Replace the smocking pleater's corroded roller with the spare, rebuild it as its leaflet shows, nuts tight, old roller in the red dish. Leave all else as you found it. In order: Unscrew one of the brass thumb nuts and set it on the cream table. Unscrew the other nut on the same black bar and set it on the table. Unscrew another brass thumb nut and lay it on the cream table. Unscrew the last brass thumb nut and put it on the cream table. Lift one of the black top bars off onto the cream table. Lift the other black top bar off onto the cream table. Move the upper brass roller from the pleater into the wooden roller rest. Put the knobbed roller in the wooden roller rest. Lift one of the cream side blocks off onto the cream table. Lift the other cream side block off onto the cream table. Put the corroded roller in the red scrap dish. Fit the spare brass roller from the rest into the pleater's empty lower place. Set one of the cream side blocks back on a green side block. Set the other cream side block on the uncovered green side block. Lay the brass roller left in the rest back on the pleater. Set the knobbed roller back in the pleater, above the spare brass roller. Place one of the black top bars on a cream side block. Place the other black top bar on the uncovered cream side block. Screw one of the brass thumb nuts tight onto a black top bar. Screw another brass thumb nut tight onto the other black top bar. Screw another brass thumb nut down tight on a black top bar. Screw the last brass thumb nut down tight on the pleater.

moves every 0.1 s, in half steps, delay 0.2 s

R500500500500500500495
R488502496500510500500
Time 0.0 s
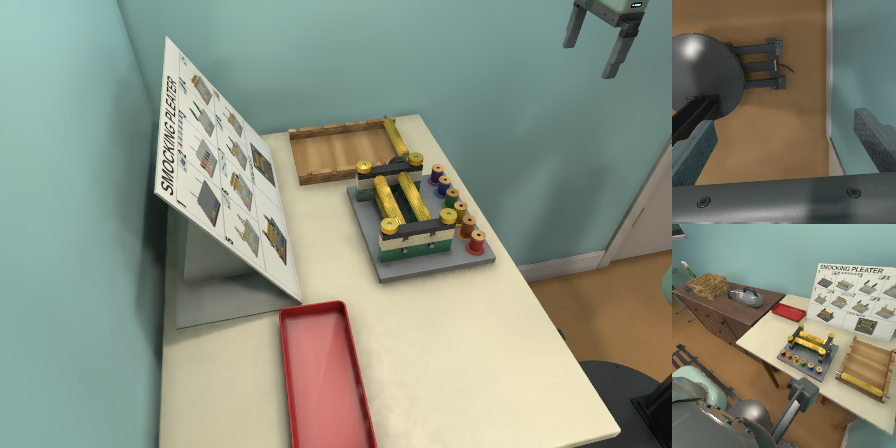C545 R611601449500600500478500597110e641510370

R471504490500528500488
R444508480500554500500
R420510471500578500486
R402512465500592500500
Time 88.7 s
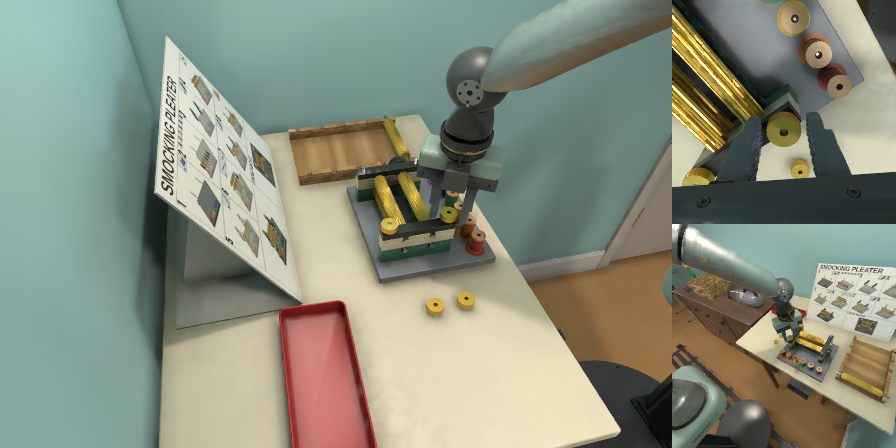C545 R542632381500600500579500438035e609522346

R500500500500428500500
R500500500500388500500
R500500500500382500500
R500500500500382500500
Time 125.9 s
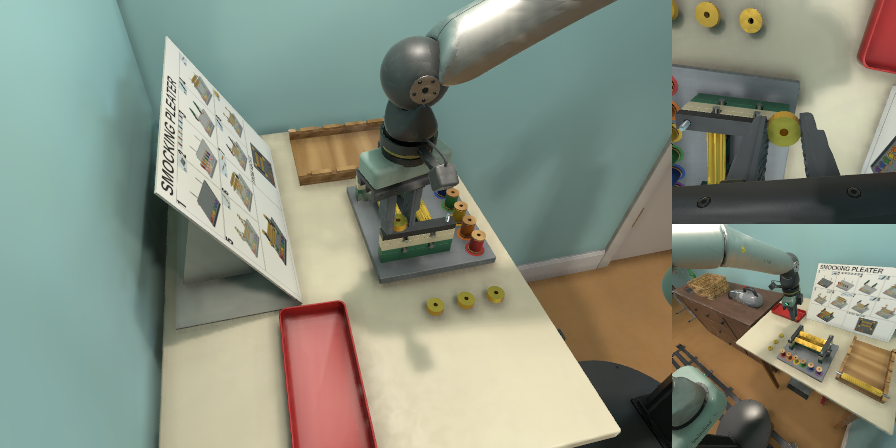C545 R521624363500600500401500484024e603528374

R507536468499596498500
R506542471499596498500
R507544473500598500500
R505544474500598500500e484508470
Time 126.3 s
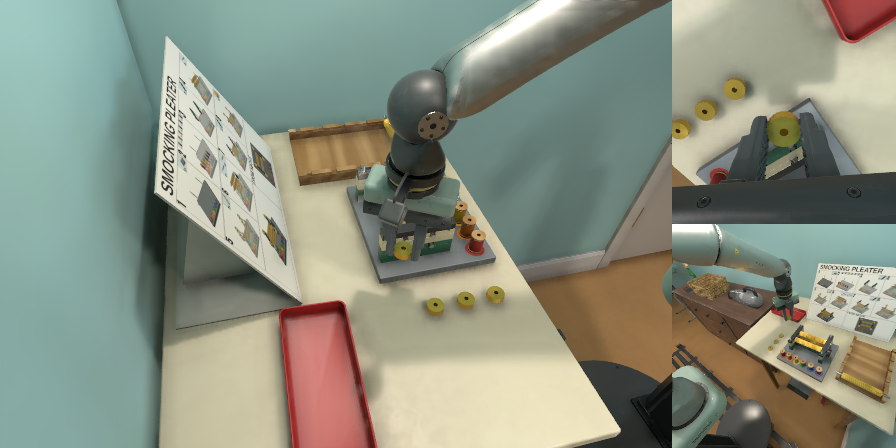C545 R522630357500600500412500547024e601528366

R505546476500594500500e483510471
R503554482500572500500e480516475
R503560486500546500500e475522482
R501556495500522500500
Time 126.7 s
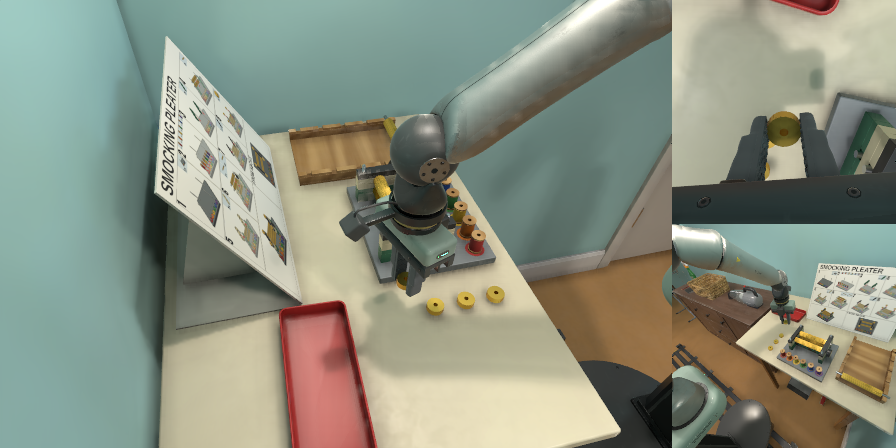C545 R523642351500600500468500595024e597531359

R500546500
R500534500
R500522500500500500500
R499510498
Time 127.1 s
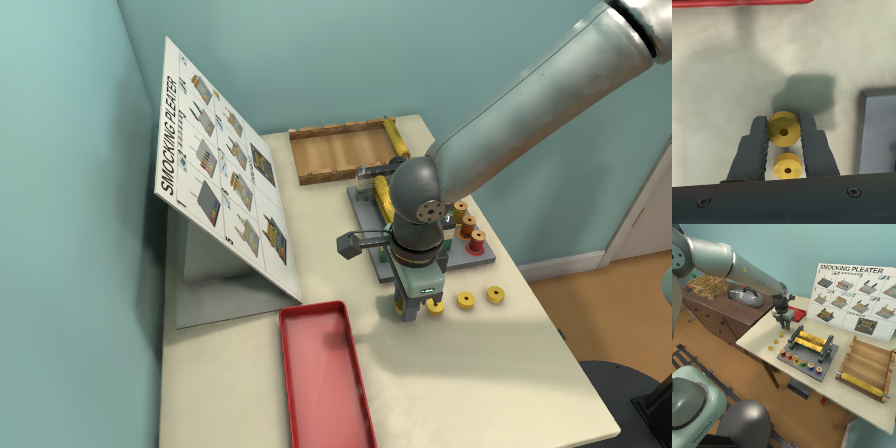C545 R524652350500600500477500597024e592535358

hold
hold
R500500500
hold
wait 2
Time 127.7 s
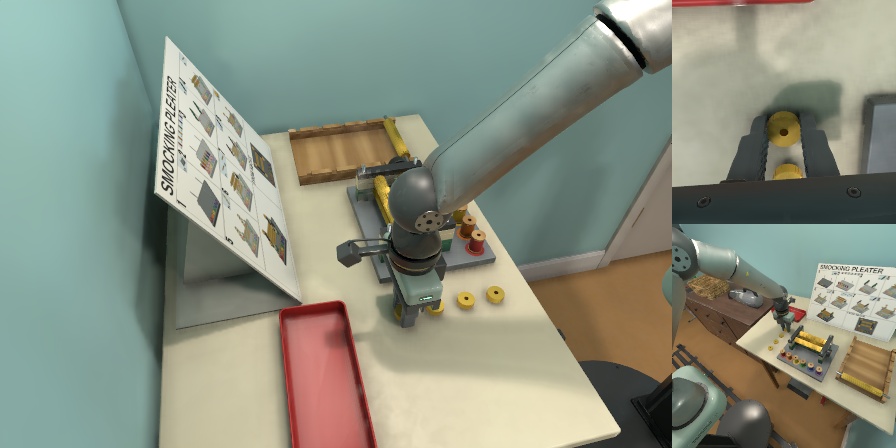C545 R524654350500600500478500597024e592536358

R500500500500500500511
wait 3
R500494500
R500476500
R501454502
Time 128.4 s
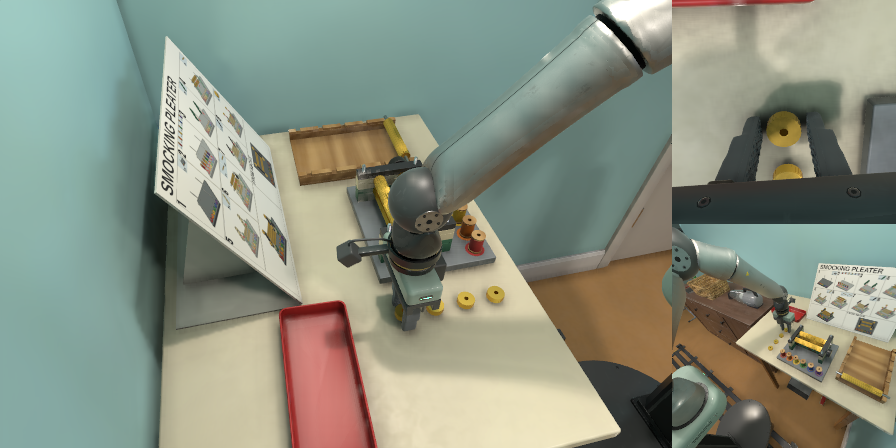C545 R524654350500600500478500597035e592536358

R503436510
R506426522
R509416539
R512416556
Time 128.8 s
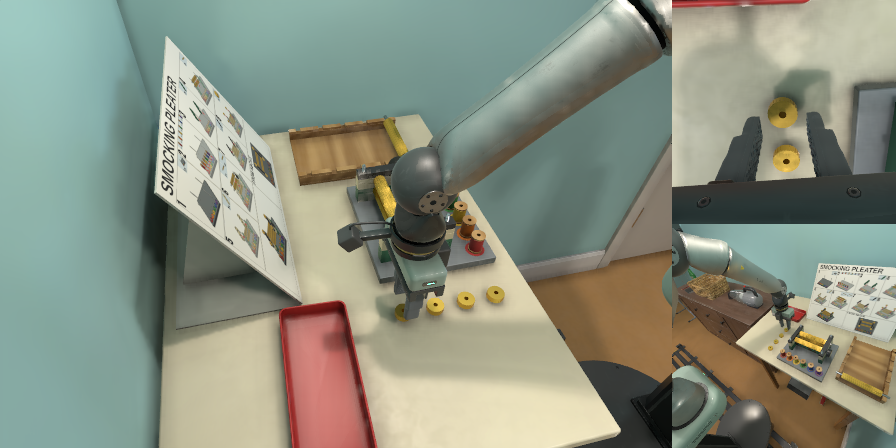C545 R524643352500600500478500597035e598530359

R516426570
R518446578
R520468577
R516486565
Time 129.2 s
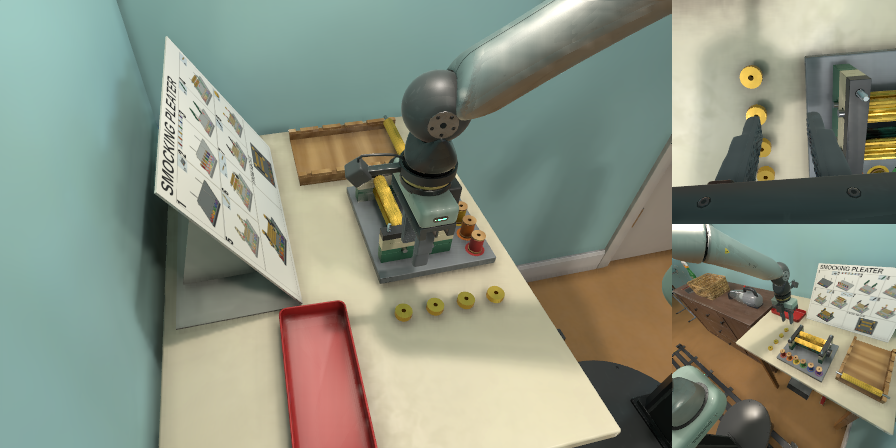C545 R528624367500600500478500597035e608523364

R510498548
R506500529
R503500512
hold
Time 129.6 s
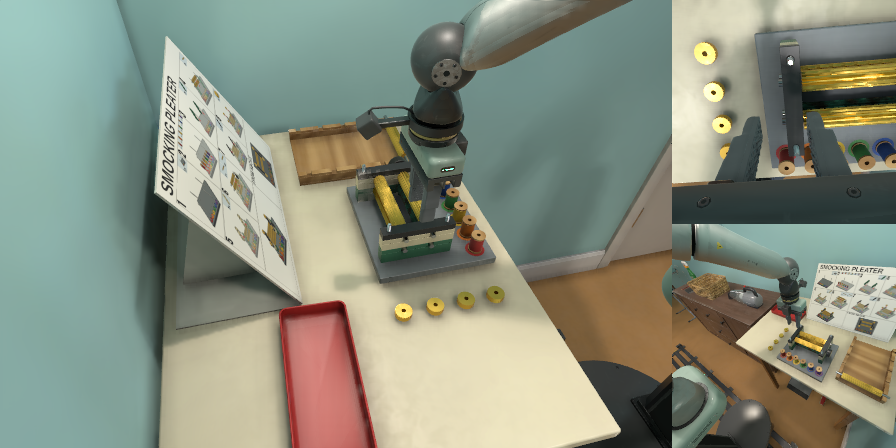C545 R530623378500600500477500597035e610522367

hold
R500518500
R500538500
R500550500
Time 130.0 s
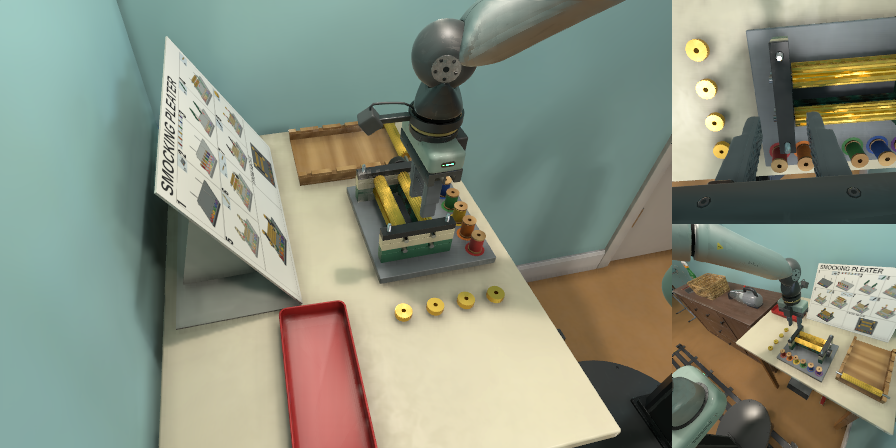C545 R530624378500600500477500597035e609522368

R500550500
R500538500
R500524500500502500489
R500510500
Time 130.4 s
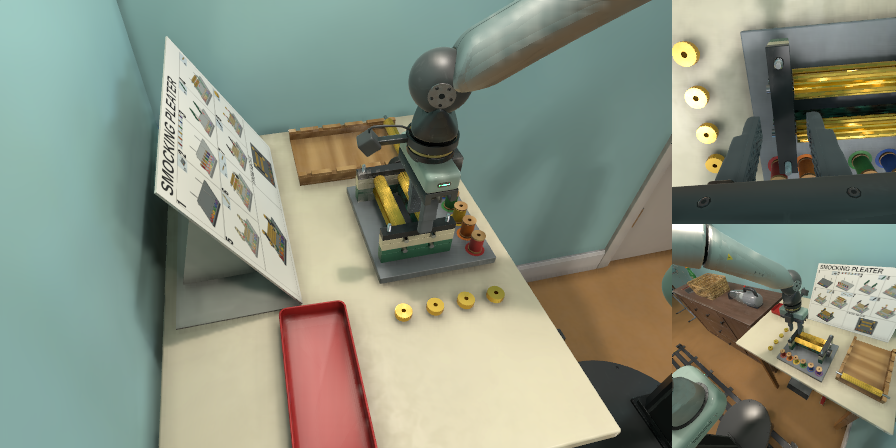C545 R530633378500600500478500597035e605525368

hold
hold
R500500500500500500476
hold
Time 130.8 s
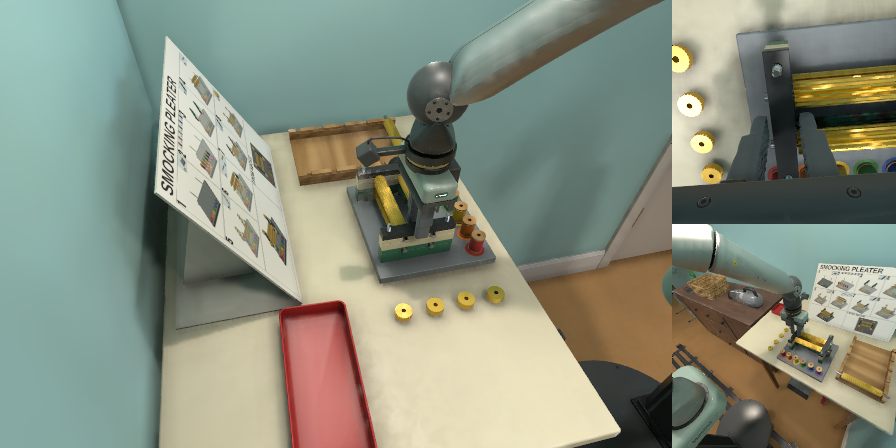C545 R530635378500600500478500598024e605526369

hold
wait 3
R500490500
R500478500
R500464500
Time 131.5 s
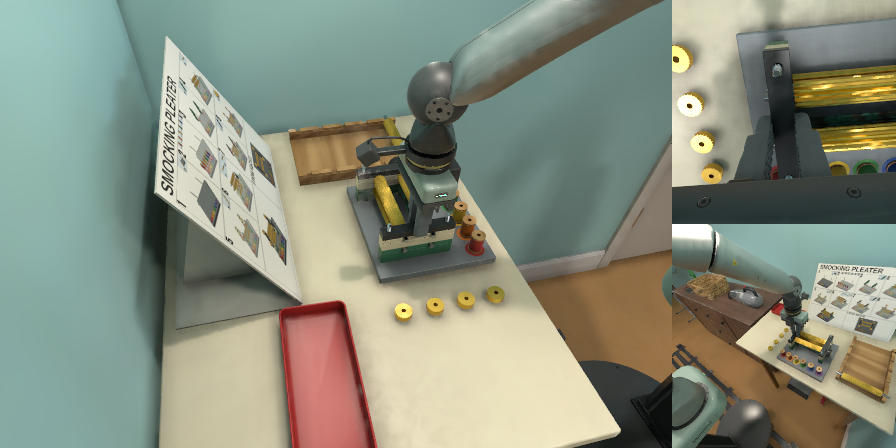C545 R530635378500600500478500598017e605526368

R502456496
R516454479
R531460458
R549484434
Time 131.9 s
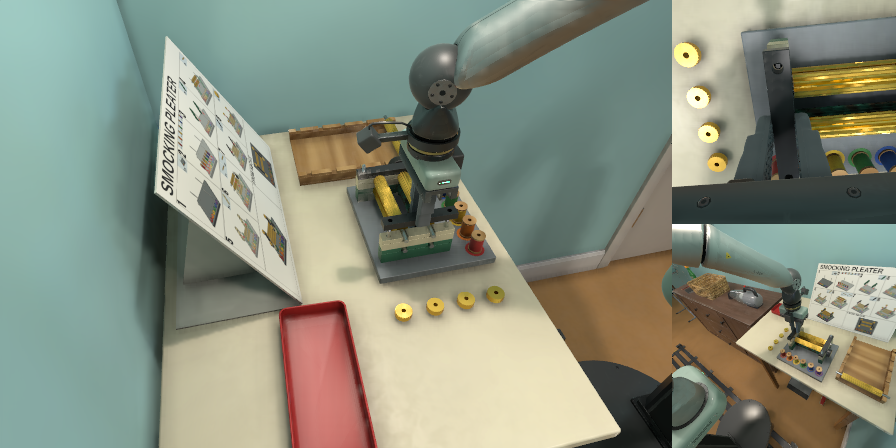C545 R532626376500600500478500598017e610522367

R560514418
R563540414
R560554418
R558558421
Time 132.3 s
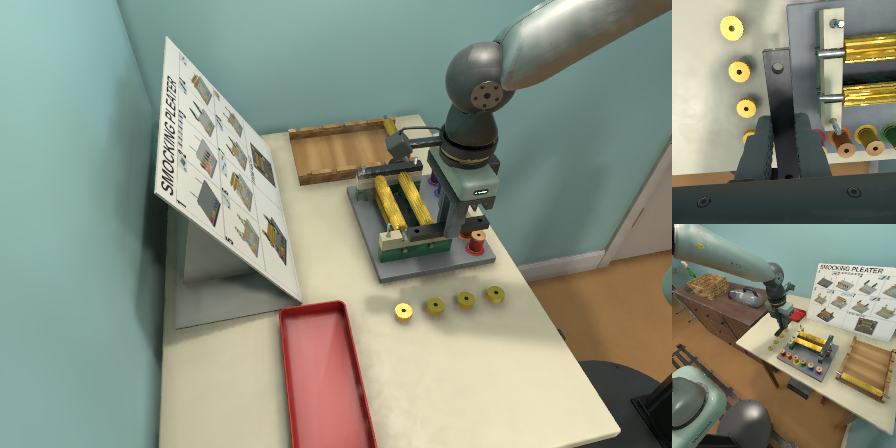C545 R542626362500600500478500598017e618517360

R555560425
R541564443
R524568467
R511560487
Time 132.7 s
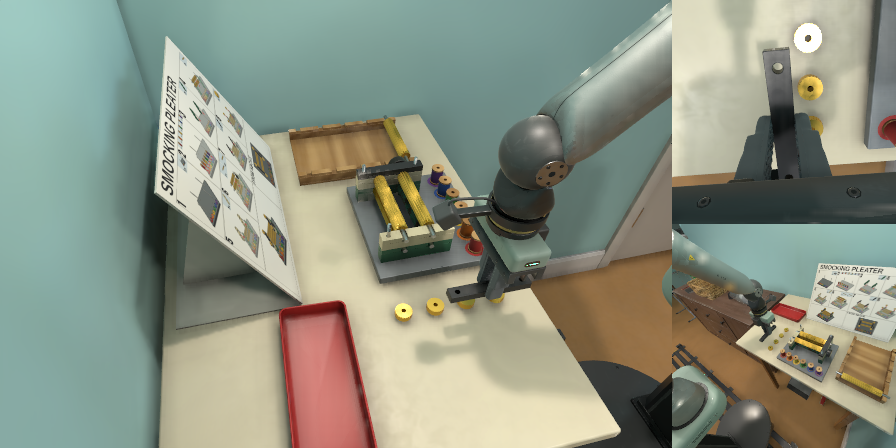C545 R554639345500600500478500598017e617517355

R502544496
R500530500
R500520500
R500510500
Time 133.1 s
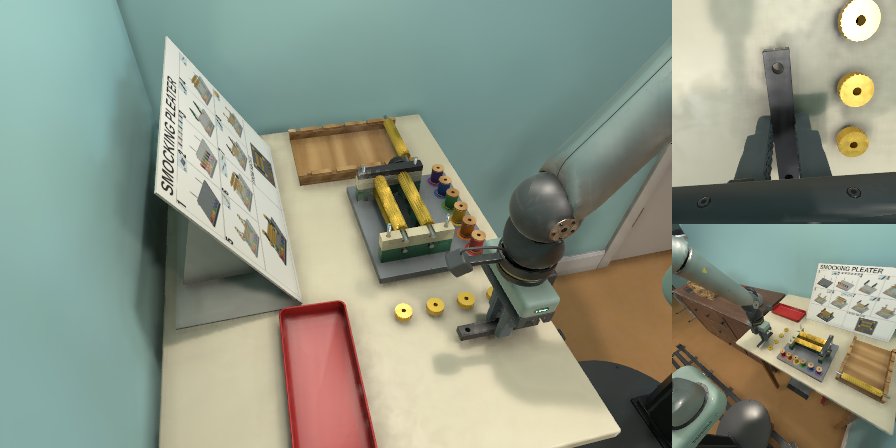C545 R556652343500600500479500598017e610521353

hold
hold
R500502500500500500518
hold
hold
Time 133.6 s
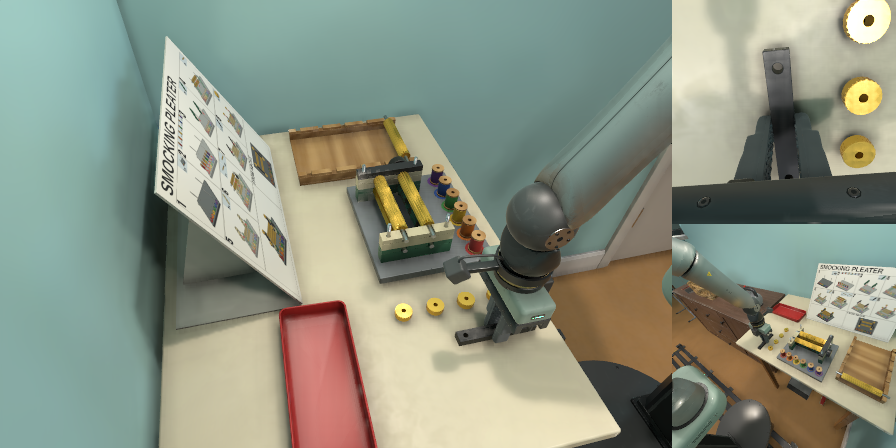C545 R556653342500600500478500598017e609522353

hold
R500488500
R500470500
R494450510
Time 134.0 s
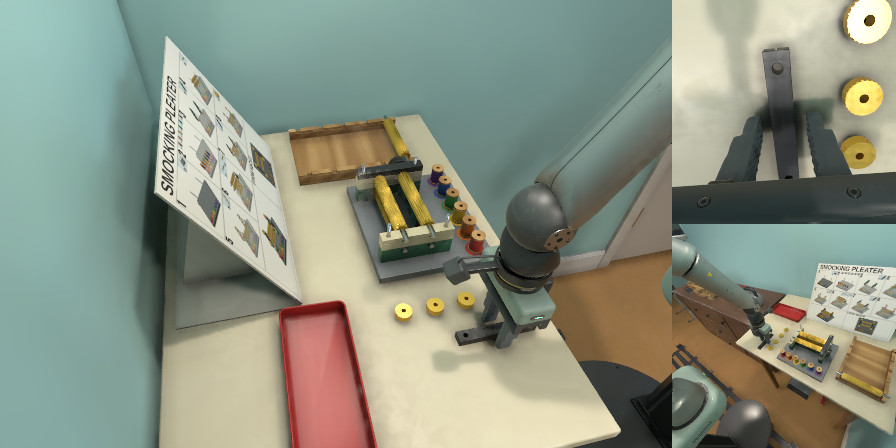C545 R556653343500600500478500598035e610521353

R488434526
R478426548
R466426569
R459430583
